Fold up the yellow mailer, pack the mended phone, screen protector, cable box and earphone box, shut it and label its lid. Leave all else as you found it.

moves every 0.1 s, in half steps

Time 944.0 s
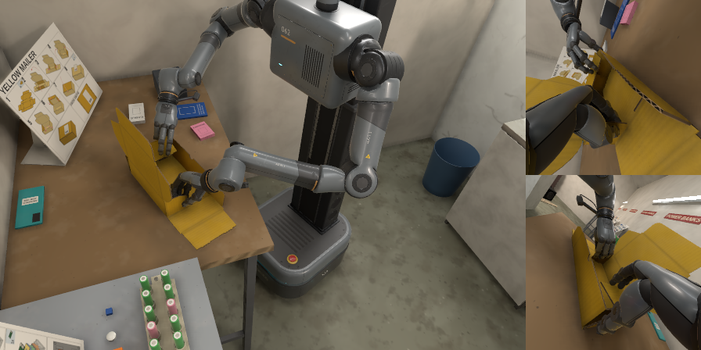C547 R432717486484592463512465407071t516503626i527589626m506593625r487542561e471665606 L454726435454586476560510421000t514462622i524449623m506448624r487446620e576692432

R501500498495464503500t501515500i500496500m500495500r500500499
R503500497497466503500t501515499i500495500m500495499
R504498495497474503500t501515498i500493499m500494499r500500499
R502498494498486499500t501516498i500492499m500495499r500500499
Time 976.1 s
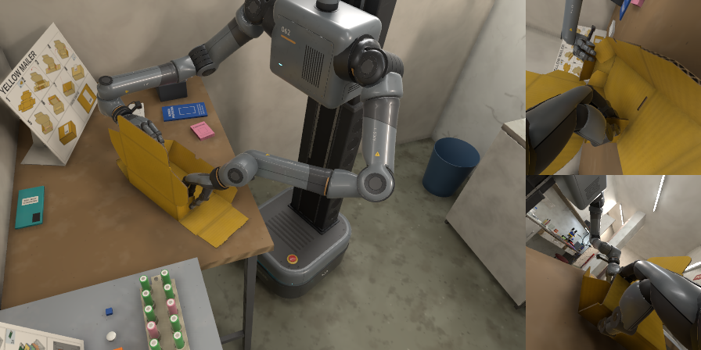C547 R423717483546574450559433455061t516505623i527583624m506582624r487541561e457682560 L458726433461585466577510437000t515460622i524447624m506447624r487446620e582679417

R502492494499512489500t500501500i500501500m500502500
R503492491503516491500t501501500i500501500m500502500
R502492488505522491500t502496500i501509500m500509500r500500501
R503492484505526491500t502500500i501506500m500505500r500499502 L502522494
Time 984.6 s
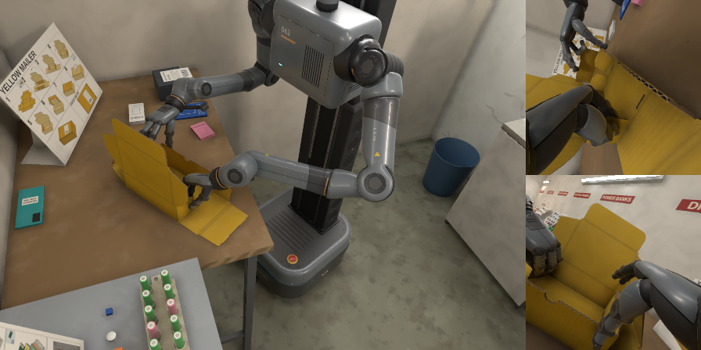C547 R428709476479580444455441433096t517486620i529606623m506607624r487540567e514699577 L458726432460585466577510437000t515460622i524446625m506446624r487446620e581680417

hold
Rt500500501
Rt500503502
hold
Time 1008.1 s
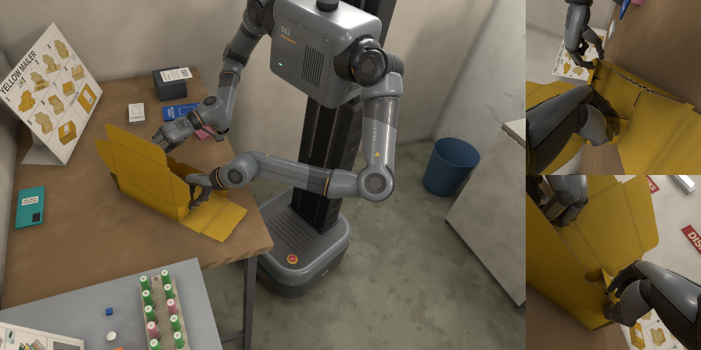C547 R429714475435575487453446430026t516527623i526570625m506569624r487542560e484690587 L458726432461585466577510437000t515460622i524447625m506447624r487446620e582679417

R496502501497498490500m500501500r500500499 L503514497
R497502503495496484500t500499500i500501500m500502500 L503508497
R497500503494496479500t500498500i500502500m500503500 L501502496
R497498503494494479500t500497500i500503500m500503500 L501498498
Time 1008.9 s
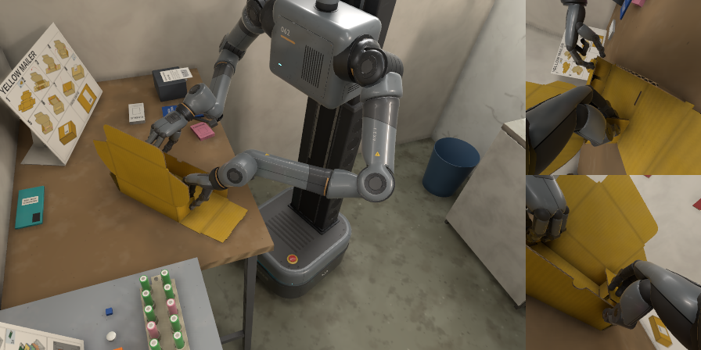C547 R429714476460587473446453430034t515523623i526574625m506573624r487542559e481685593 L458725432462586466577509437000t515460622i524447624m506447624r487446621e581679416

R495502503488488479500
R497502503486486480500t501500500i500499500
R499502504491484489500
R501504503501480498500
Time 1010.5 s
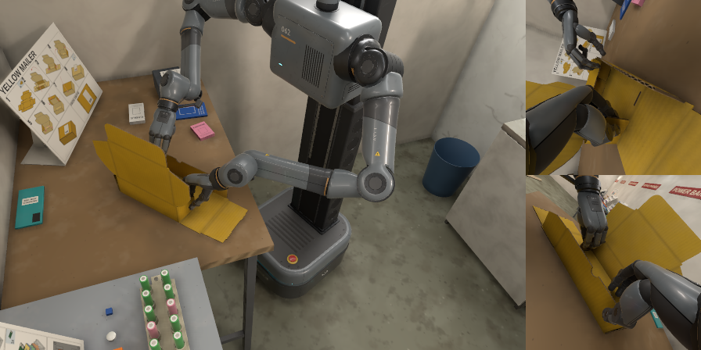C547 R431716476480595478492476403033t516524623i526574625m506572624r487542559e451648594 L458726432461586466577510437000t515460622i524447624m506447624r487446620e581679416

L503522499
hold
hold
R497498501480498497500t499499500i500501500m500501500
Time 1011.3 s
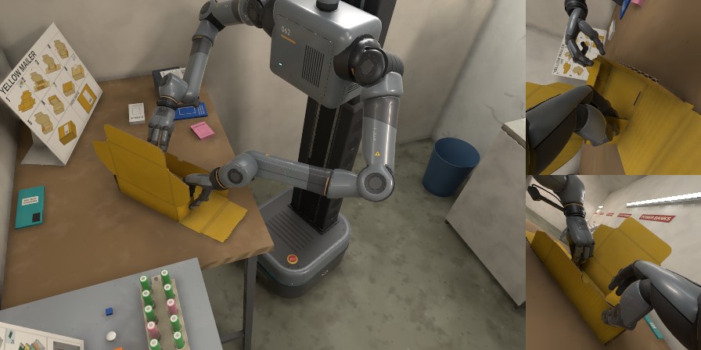C547 R431713477488584447492446416039t516519623i526576625m506575625r487541563e463660602 L458726432461585466577510437000t515460622i524446625m506447624r487447620e582679417

R485494501473506487500t501497500i500501500m500501500r500500504
R487496495487508487500t500493500i501506500m500506500
R488498492502508488500t500498500i500501500m500501500r500500502
R489498488508504490500t500493500i501506500m500507500
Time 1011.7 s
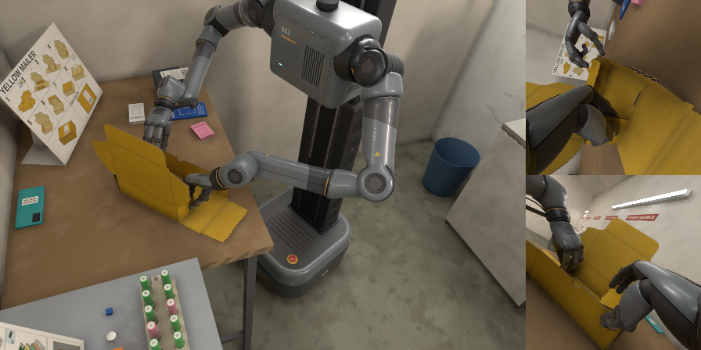C547 R428712476492581442483442421050t516514623i527580625m506580625r487541566e467665602 L458726432461586466577510437000t515460622i524446625m506447624r487447620e581679417

R491498489511502493500t500498500i500501500m500502500
R491500490513502494500t500493500i501506500m500507500
R491502490516502497500t500497500i500502500m500502500
R491504489520502498500t500492500i501507500m500507500
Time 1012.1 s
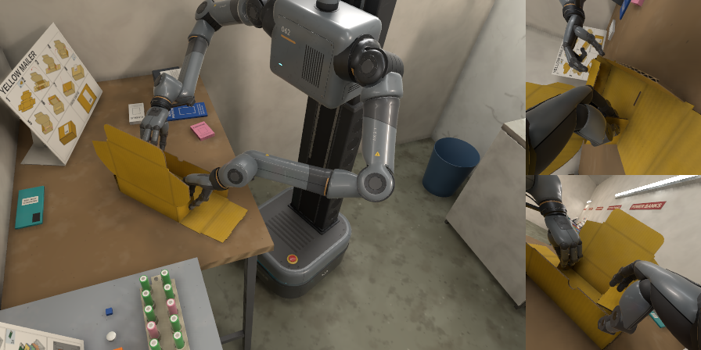C547 R427712474494587451480451415061t517507624i527585625m506585625r487540567e460659600 L458726432461585466577510437000t515460622i524446625m506447624r487447620e581679417

R495504490522504499500t500493500i501507500m500506500
R497508490528506503500t500493500
R499512491535506510500t500498500i500502500
R499510491536506512500t500501500
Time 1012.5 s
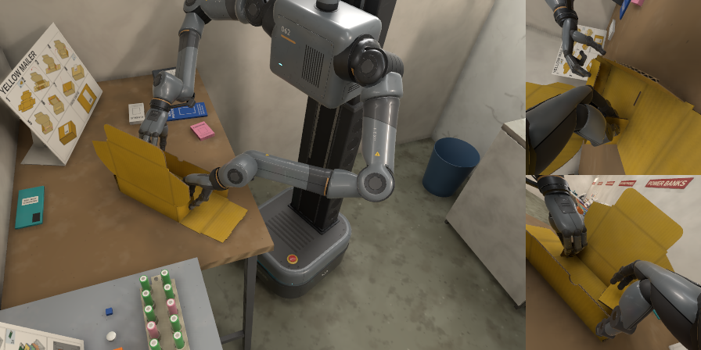C547 R426714473489595472477470407074t517500624i528591625m506591625r487540567e451650594 L458726432461585466577510437000t515460622i524446625m506447624r487447620e582679417

R501510492534504512500
R501506496521502507500
R501502498508500503500
hold
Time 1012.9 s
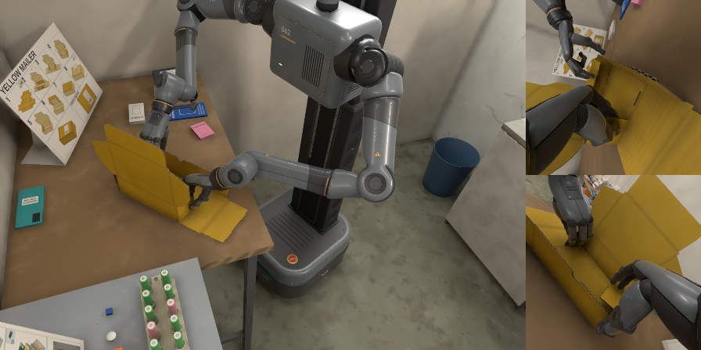C547 R427715473484597484477481405073t517502624i528591625m506592625r487540567e447647589 L458726432461586466577510437000t515460622i524446625m506446624r487447620e582679417

hold
R497506495508498503500t500502500m500497500 Lt505475489i499518492r500503499
R496510492513498505500t500504500m500498500
R496510492513498505500t501514500i500495500m500493500r500500498e484490478
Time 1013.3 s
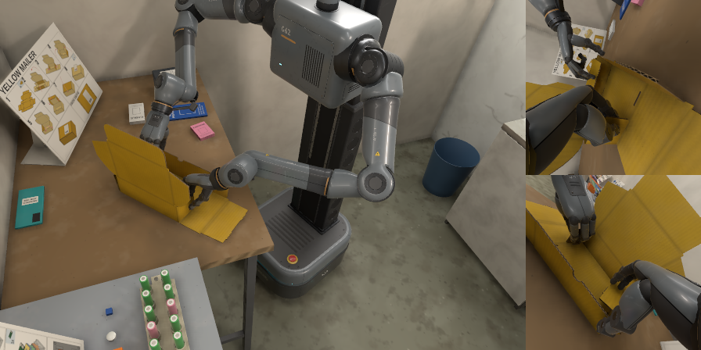C547 R426715472481598489479485403069t517505624i528591625m506590624r487540567e445646587 L458726432461585466577510437000t515460622i524446625m506446624r487447621e581679417

R497510495511498506500t501520500i499491500m500491500r500500497e489494483
R496510494509496505500t501527497i499487500m500487499
R494512492508496503500t501531496i499488500m500484499r500500497
R493510489508498501500t502530494i499488498m500482498r500500497
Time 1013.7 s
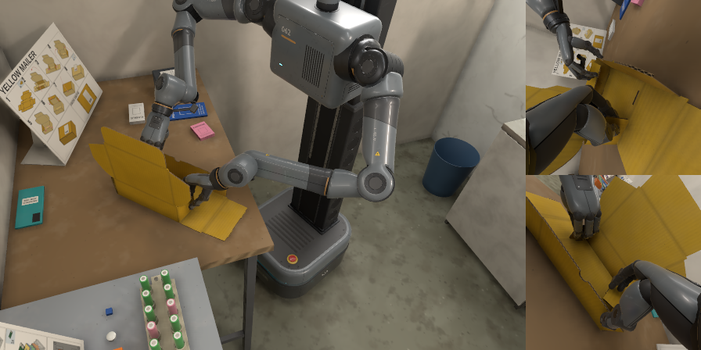C547 R426716472477597493481488402050t516515624i526578625m506585623r487541563e444646585 L458726432461585466577510437000t515460622i524446625m506446624r487447620e581679416

R495510490508498501500i499490498m500482498r500500497
R494508492510498501500t501513497i499493498m500488499r500500497
R496506492510500501500t500501501i500496500m500494501
R497506497512502502500t500496502i500499501m500498502r500501497
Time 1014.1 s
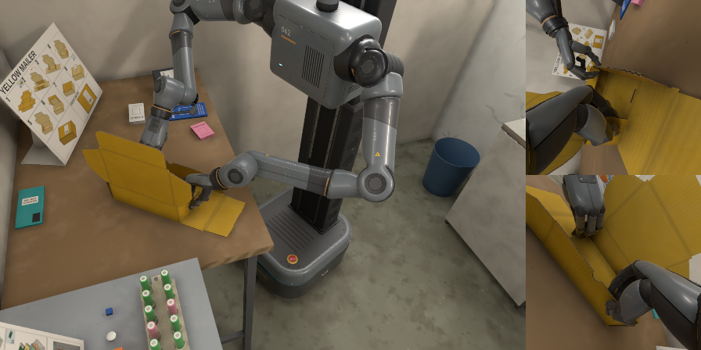C547 R425717471476597500482495402015t518536621i525568623m506567622r487541559e442646581 L458726432461586466577510437000t515459622i524446625m506446624r487447620e582680416

R496506499512504502500t500495502
R496506499511504499500m500499501
R496506499511504499500t499497501r500501500
R496506499507502498500t499498501r500500502
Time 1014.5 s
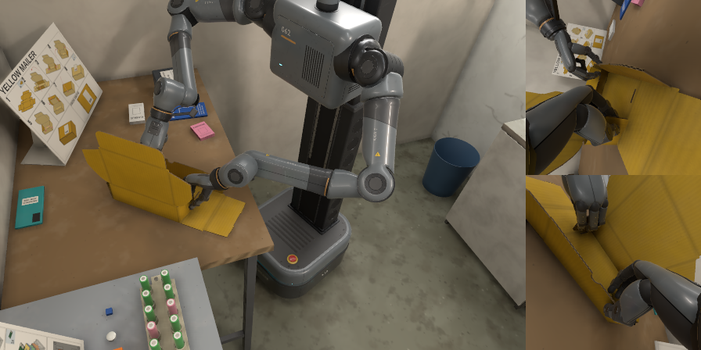C547 R425717471475597508480503402020t517531623i525568624m506567624r487542558e441646578 L458726432461586466577510437000t515459622i524446625m506446624r487447620e582679416

Rt499498501m500500501r500500503
Rr500499504
Rt500495501i500503501m500503501r500499503
Rt500485500i501512500m500513500r500499503 Li498519491m500507497r500503499
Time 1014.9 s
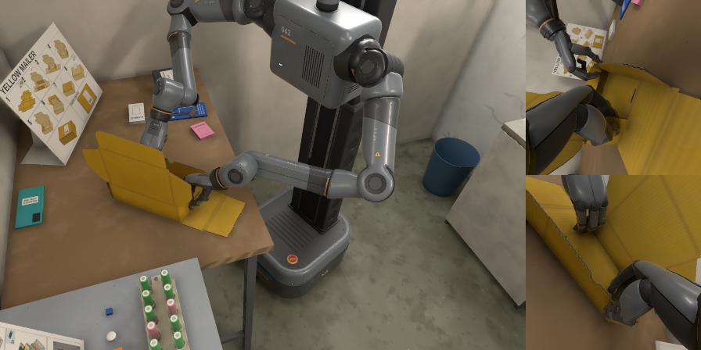C547 R425717471476597508480503402025t517527624i526570625m506567624r487541562e440646577 L458726432461586466577510437000t515459622i524446625m506446624r487447620e582679416

R496508499t500496500i500501500m500503501r500499505
R496510499t500495500i500503500m500507501
R501508503500502500500t500493500i501505500m500510501
R508506507t500492500m500513501
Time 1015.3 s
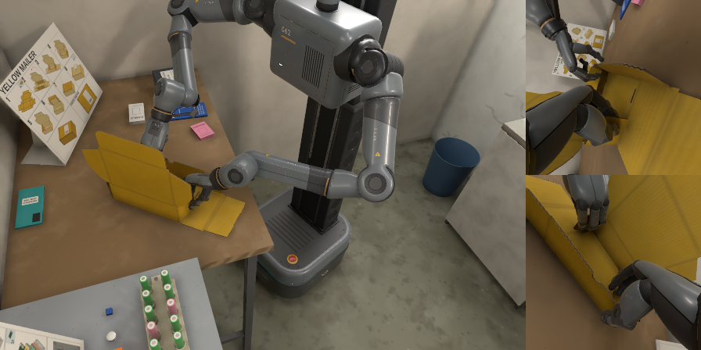C547 R426718471475597508479503402044t517517624i526577625m506577624r487540567e441646578 L458726432461586466577510437000t515459622i524446625m506446624r487447621e582679416

R511506510501504498500m500512501
R513504511501506498500
R519504513502506501500
R523502514502508501500
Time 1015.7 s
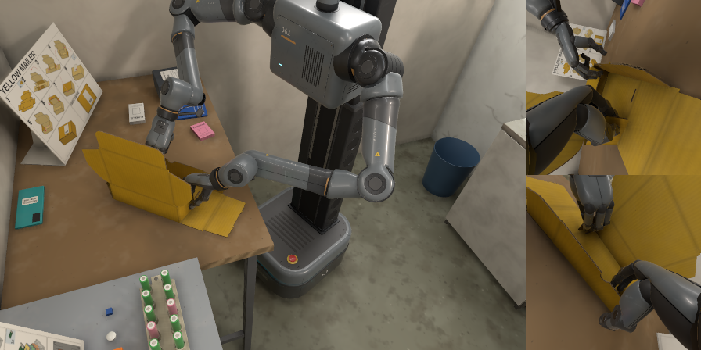C547 R429718474476597509476503403053t517513624i527580625m506586625r487540567e442647580 L458726432461586466577510437000t515459622i524446625m506447624r487447621e582679416

R523502514500508500500m500498500
R523502514500506500500m500496500
R523500512501506498500m500495500
R524502510501508498500m500496500
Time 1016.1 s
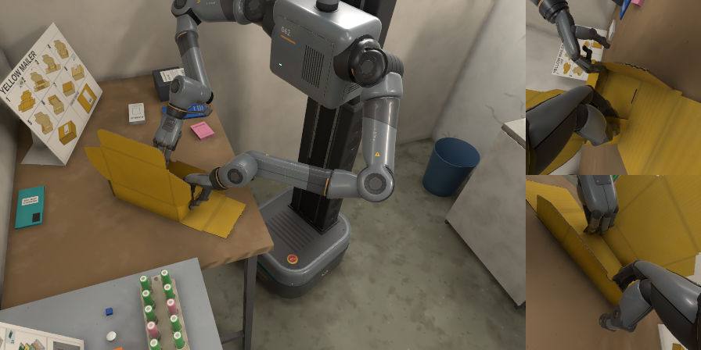C547 R435718478477597511470503405052t517513624i527582625m506582625r487540567e443648582 L458726432461586466577510437000t515459622i524446625m506446624r487447621e582679416

R522502510500506500500
R520502509500506500500
R517500506
R513502505503504499500i500497500
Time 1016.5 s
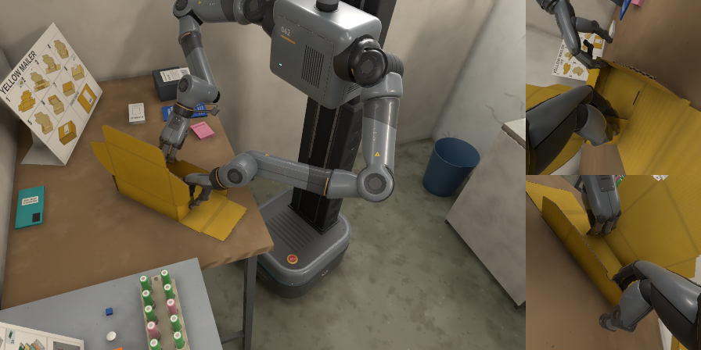C547 R439718479477597511466503406052t517513624i527583625m506581625r487540567e444649584 L458726432461586466577510436000t515459622i524446625m506446624r487447621e581679416

R508502503i500496500 L504524495t504476489r500504498
R503502499500500500500 L504526495
Ri500495500 Lt505475488i499518492m500507496
Ri499495500
R498502499i499494500
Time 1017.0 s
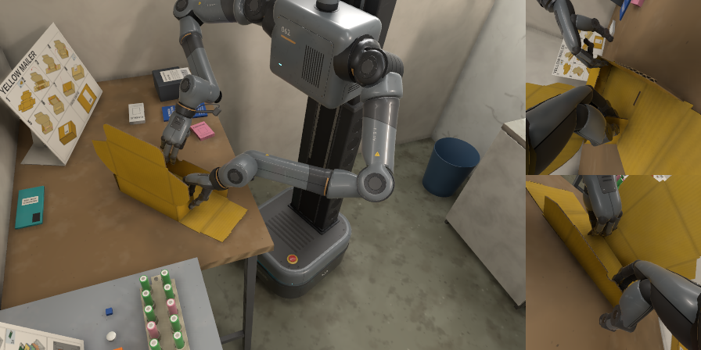C547 R441718480477597512465503406052t517513624i527582625m506581625r487540567e444650583 L458726433460585466576510436000t515459622i524446625m506446624r487447621e581680417

L504526495
R499496497501500498500i500498500m500499500
R499464483496500492500i500496500
R498434463492500487500
R490444435492500485500i500499500e479486463
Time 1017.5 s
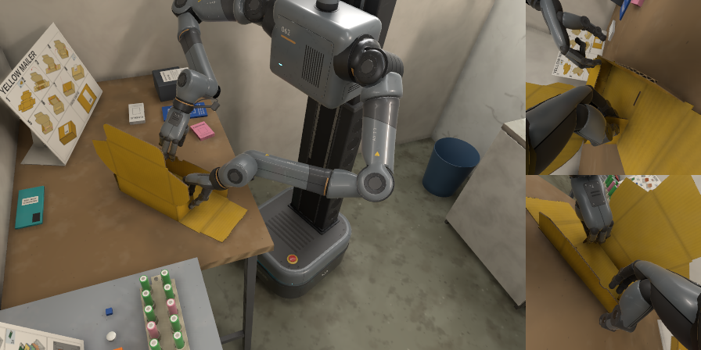C547 R441711476482598509465502406050t517513624i526579625m506580625r487540567e443647583 L458726433460585466576510436000t515459622i524446625m506446624r487447621e581680417

R483474414492502485500i500501500e478510442
R478500402491502484500e482528428
R478520408489502483500
R483552437490500486500
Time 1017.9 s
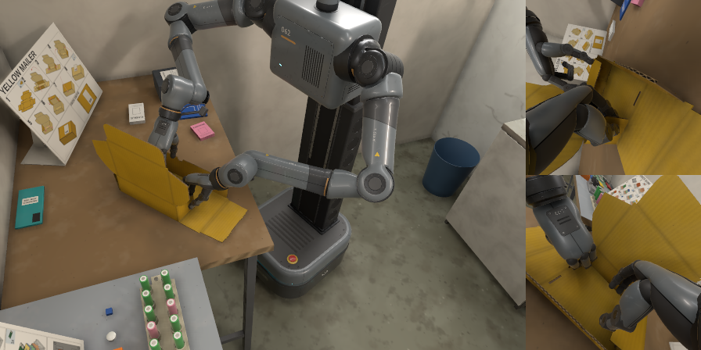C547 R438708459492600503464500407050t517513624i526579625m506580625r487540567e439651568 L458726433460585466576511436000t515459622i524446625m506446624r487446621e581680417

R490580467491500489500
R493590489494502492500
R496584499
R497564501
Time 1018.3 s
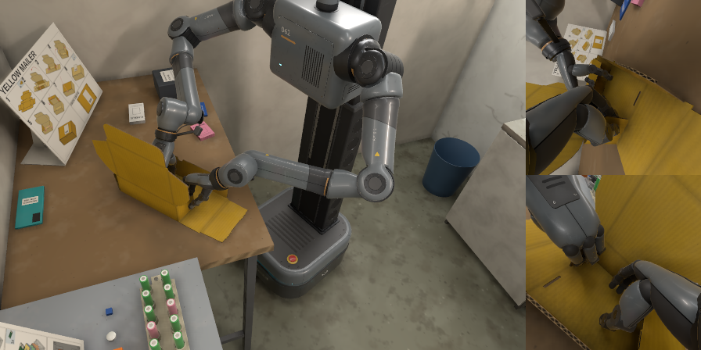C547 R437726453500600499463499407050t517513624i526579625m506580625r487540567e442661565 L458726433460585466576510436000t515459622i524446625m506446624r487446621e581680417

R500542500
R503524503499504502500t500501500 L504526493502502494500
R506524508500508500500 L503526492502508494500
R509524510500514500500 L505526491499514496500
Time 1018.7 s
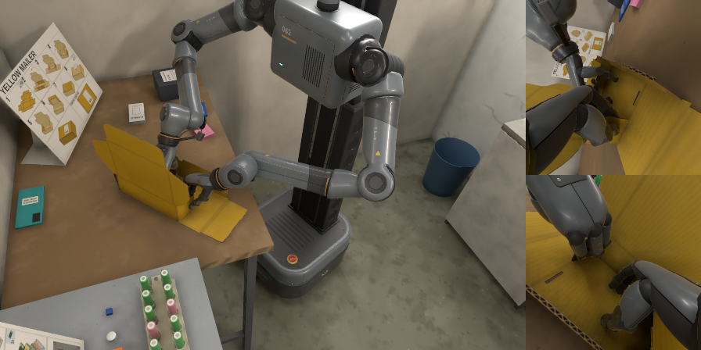C547 R437729453499600498461498408049t514514623i526579625m506580625r487540567e443663565 L458726432460586468575510434000t515459622i524446625m506446624r487446621e581678415

R517524512500520500500t503500501 L505526491499518496500
R522524516501524498500t505498501 L503526491502522494500
R524524517501524498500t507496501e520526511 L504526489502522494500
R525524513500524500500t507493501e518524508 L504526489501522496500
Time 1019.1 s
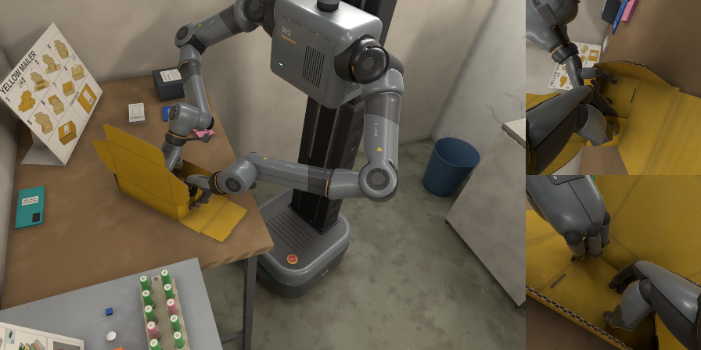C547 R441729455499600499447498415044t514519623i527579625m506580625r487540567e446667566 L459726432455585474564510424000t515459622i524445625m506446623r487448620e579669408

R523524512501522498500t507492502e519526506 L501526490501520496500
R518524510501516498500t507490502 L501526490502514494500
R513516506501510498500t506487502i500501500m500501500 L501526490500508494500
R508476503t506480501i501506500m500506500 L501526492499504496500
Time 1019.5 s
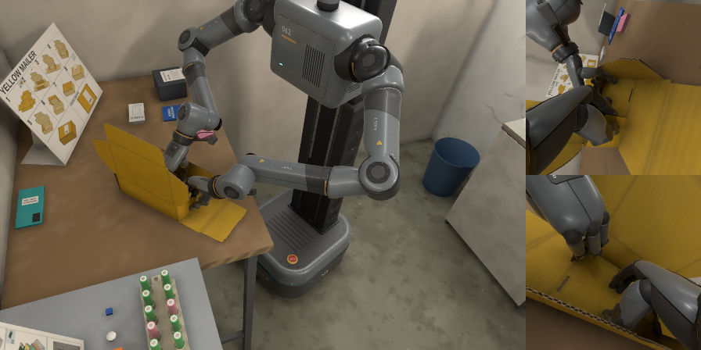C547 R444729457499600499438499422044t517520624i527580625m506580625r487540567e448670566 L459726432453586479555510417000t516458621i524444625m506446623r487449620e577662404

R501428498499504502500t505478500
R494398500494510513500t501484498e484472505
R499404510490516522500t497498499e489480507
R509430537491520527500t496506500
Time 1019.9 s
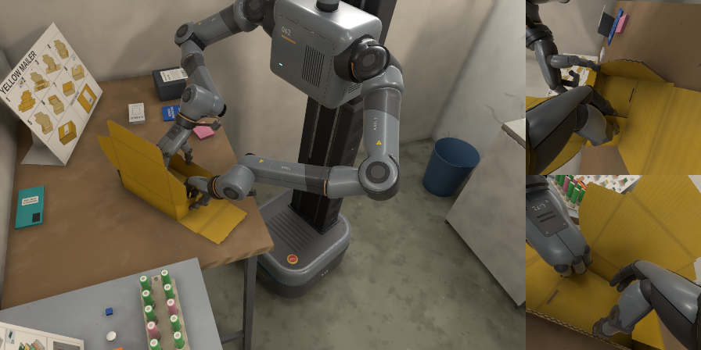C547 R444710458491599495433490427070t521499623i527585625m506586625r487540567e446666568 L459726432452585479554510417000t515458621i524444625m506446623r487448620e577662404

R518458565490522528500t496508500
R523488582490522528500
R520512583490522528500t499503500
R504544569492520525500e528508548
